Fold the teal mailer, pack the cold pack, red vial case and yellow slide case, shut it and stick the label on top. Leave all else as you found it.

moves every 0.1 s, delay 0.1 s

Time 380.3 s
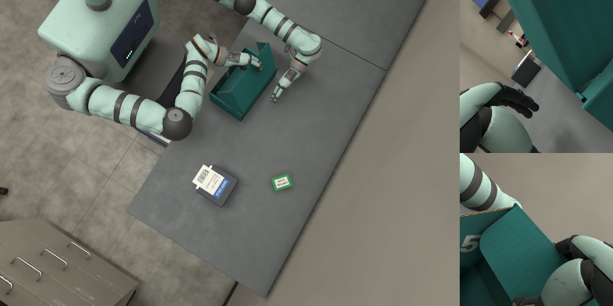C580 R515726370549587494586451485038t515517604i517571605m503566605e459677306 L544757359484594469556534575070t513502604i517420605m504419605e508717430

Rt499515496
R498499501t499512497i500490500
R498499501i501490500m500499500
R498499501t500513496i501483497m500491499
R498498501i501483497
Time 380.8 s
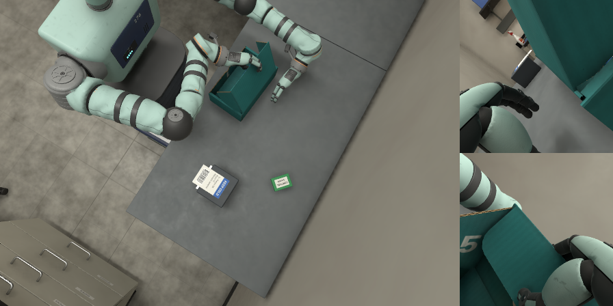C580 R515725370548587493586451485025t514528602i517567605m503564604e459676306 L544757359484594469556534575070t513502604i517420605m504419605e508717430

R498498500t500510497
Rt499502500i500490498m500497500
Rt499497502i500495500m500500501
Rt499496502i500497500 Lt500497500i500503500m500502500
R498498501t500499500i500499500 Lt500492500i500508500m500508500
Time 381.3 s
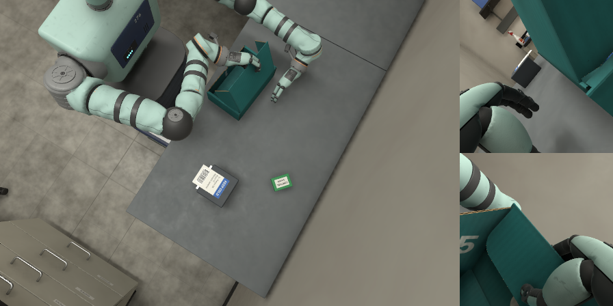C580 R515725370549587493586451486015t514531602i518561605m503556604e459676306 L544757359484594469556534575070t513502604i517420605m504419605e508717430

Rt500502498i500500499m500500499 Lt500488500i500513500m500512500
R498498500t500502498i500500499m500501499 Lt500488500i500512500m500512500
Rt500501499i500501500m500502499 Lt500488500i500511500m500512500
R498497501t499499500i500501500m500502500 Lt500496500i500505500m500505500
R498496501t499494501i500504500m500505500 L499496501t500497500i501504500m500504500
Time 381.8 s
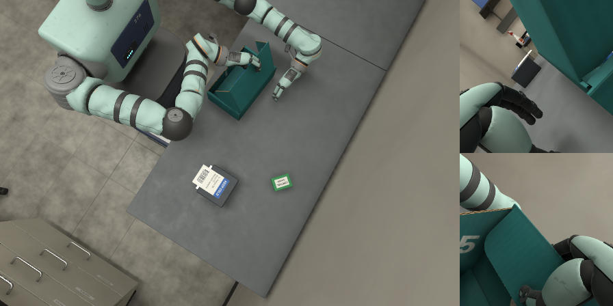C580 R515724370549587493586451486019t515530601i517564605m503558603e459676306 L544757359484594469556534575039t513487605i517436605m504435605e508717430

Rt498481502i501511500m500512501 L508483507502496500500t500501500i501500500m500501500
R498495500t498470502i501518500m500517501e500494500 L519469513505491500500t500493499i500505499m500503499
R498482500t498468500i501519499e499486497 L522462516506488499500t500499500i500501500m500501500
R498466499t498474498i500514499e498479495 L521462516506487499500t500494500i500504500m500502500
R498457499t498483497i500508499e498475496 L514467512506485500500t499501500i500498500m500500501
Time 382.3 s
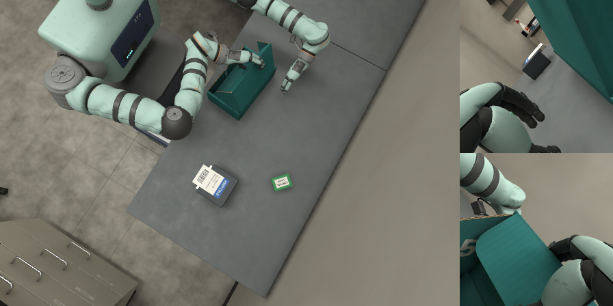C580 R515718370549587493586451486069t513499604i518585604m503575605e458670305 L553744365488596474545528584032t513483604i518439605m504438605e512709438

R496457497501501500500t499494499i500497501e496474493 L507472508506484500500
R486467486503504500500t500504501i500491501e493482487 L503477505505484499500i500498500
R475479474506508501500t501508502e489489478 L500479504504484498500
R468493466508511501500t501507502i500494500e487498474 L498482503504484499500
R464503462509513501500t500511502i500496501m500499501e485501472 L497482502504484499500
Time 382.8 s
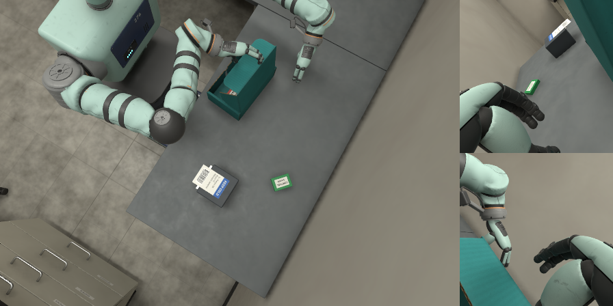C580 R506702360548588495584453473071t513495604i518580605m503577605e453662296 L557730369497598482515518597034t512484604i518438605m504438606e512705449

R464509461510513502500t500520501i499490501m500495500 L496483502505483499500
R467513461511513502500t500504500i500499500m500500501 L496484502505483499500
R476524464512510501500t500507500i500494500m500498500e476528465 L496484501504484499500
R486536468513506500500t500494499i500504499m500503500e469557462 L496484501504484499500
R497544474513502498500t500496500e463571468 L497484502504484499500
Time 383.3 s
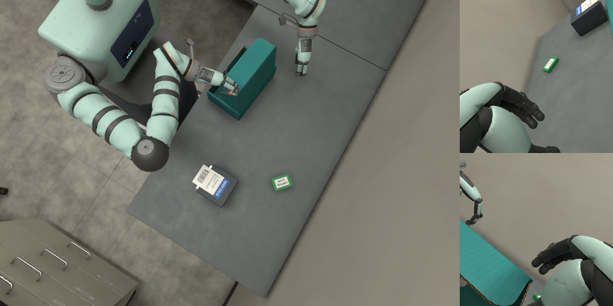C580 R492711343546589505578462450056t513506605i518574606m503575605e441674278 L555723371503599490487510599034t512484604i518438605m504438606e513699456

R506548479512499497500e460567477 L497485501504484499500
R511548483511498496500i500501500e462551484 L497489501503490499500
R511546486511497496500e470531489 L498495501
R507529492507498497500e483513493
R502510497503499499500
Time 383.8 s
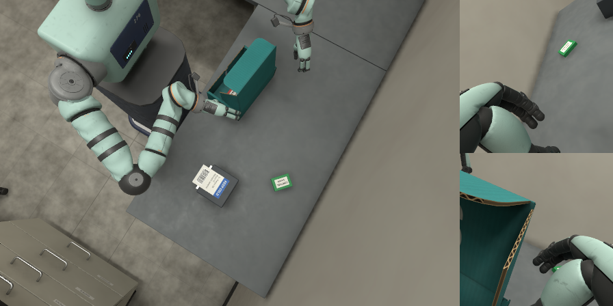C580 R496736333550583524577470444063t513502605i518577605m503577605e424698269 L555718371506600496469506595034t512484604i518438605m504438606e514695458

hold
hold
hold
hold
R500498501
hold
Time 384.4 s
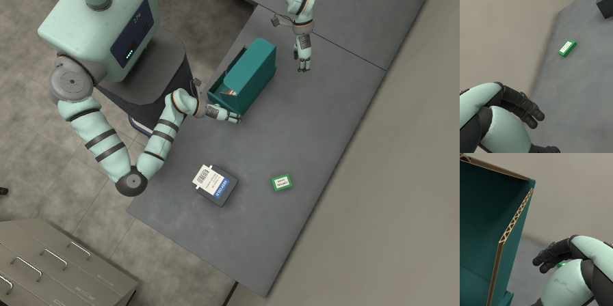C580 R497737333550583526578470444063t513502605i518577605m503577605e424698269 L555718371506600496469506595034t512484604i518438605m504438606e513695458

R500499500
hold
hold
hold
B492501500
B478502500
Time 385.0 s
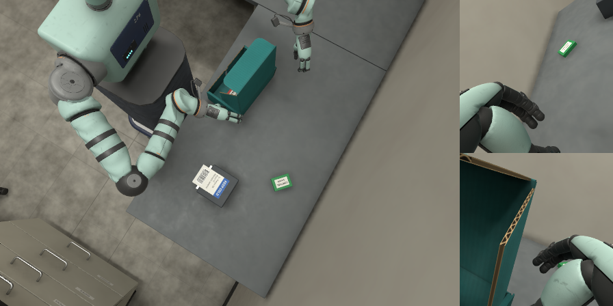C580 R497737333550583526578470444063t513502605i518577605m503577605e423698270 L555718371506600496469506595034t512484604i518438605m504438606e512695459

B467503501
B466503501
B474502501
hold
hold
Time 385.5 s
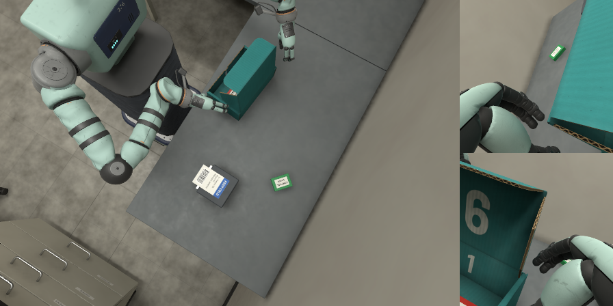C580 R483736344551582525578469445063t513502605i518577605m503577605e412698278 L540716382507600495469507595034t512484604i518438605m504438606e501695467

hold
hold
R495496503
hold
hold
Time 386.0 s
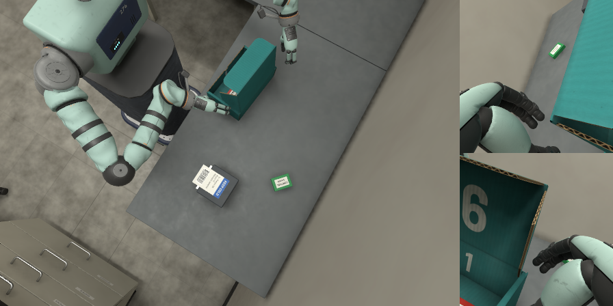C580 R486737342550583526578470445063t513502605i518577605m503577605e412698278 L543718380506600496469506595034t512484604i518438605m504438606e501695467

hold
hold
hold
R502503508500502500500 L492499500499500499500
R503507516500505500500e510523517 L484498502498501498500
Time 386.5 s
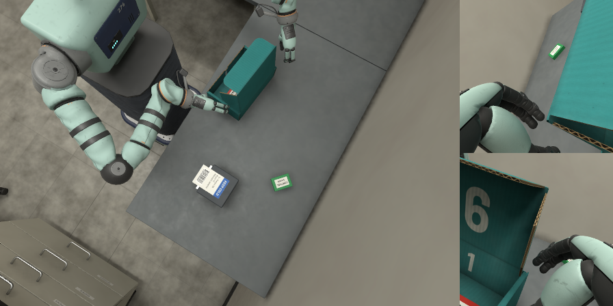C580 R486738342550583526578470444063t513502605i518577605m503577605e413699279 L543718380506600496469506595034t512484604i518438605m504438606e501696467

R503509514500504500500e506526516 L483499502498501498500
R502510508500502500500e500520511 L484500501499500498500
R501510503 L486501501498500497500
R499508500 L489499502497501497500
R499508500 L490500504497501497500t501499500
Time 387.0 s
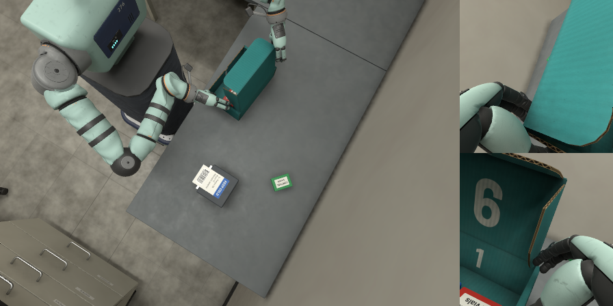C580 R487742347551583524575471440062t515503605i518577605m503577605e414708284 L535719381511599492470511595034t511484604i518438605m504438606e498697473

Rt495498499 L491501505498500496500
Rt494497499 L493501505497500496500t502499500
Rt493497499 L493500504497500496500
Rt492497499 L492500503497500496500t502499500
L493500503497500496500
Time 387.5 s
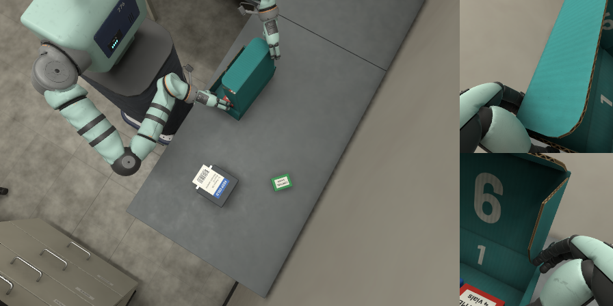C580 R488744347551583524575471440062t517503604i517577605m503577605e414709285 L531720383518597486471519594033t512484604i518438605m504438606e494700479

Rt491497499 L492502505495500494500
Ri501501500 L490503506493500491500
Rt491497500 L487505508493500489500t501500501
L486507508492500489500
Rt491497499 L487508508491500488500
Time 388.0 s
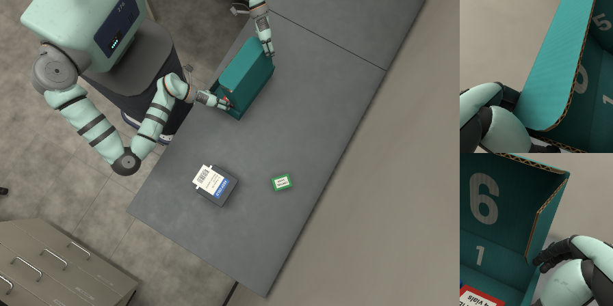C580 R488744347551583524575471440063t514502605i518577605m503577605e414709285 L527722386533591475476534591034t513484605i518437605m504438606e484708487

Ri500501500 L487508508491500488500
Rt491497499 L488509508491500488500t500500499
Rt490496499 L489510507492500489500t499500499
L493507504495500493500i500502501
L497502501
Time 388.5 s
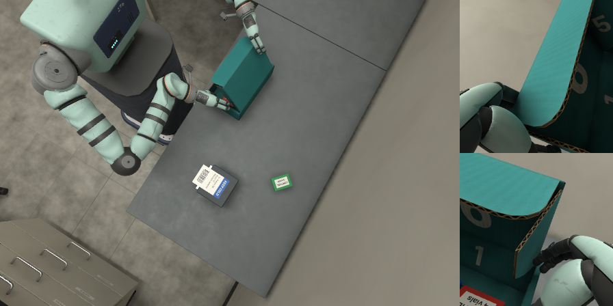C580 R488744348551583524575471440063t514502605i517577605m503577605e414709285 L522726390550577461484552584034t513484604i518436605m504438606e469719493

Li500503500
Rt490497498
R498500498499500500500i501501500
R497500498499504500500e496512505 L495500501500498499500
R496500497500508499500e492525511 L492501503499497497500
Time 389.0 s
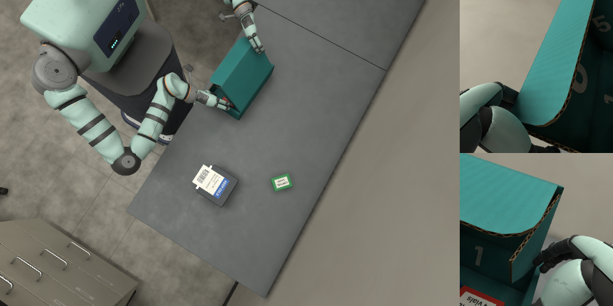C580 R488744347551583522574471439064t513501605i518577605m503577605e414711286 L522727391551577461485553583034t513484604i518438606m504438606e468721493

R495500497500509499500e490530515 L490503504498497496500
R495500497499509500500e490528517 L490503504497498495500
R496500498499506500500e493517512 L492504504496499494500
Rt494499499i500499500 L493506504495499493500
L495504502
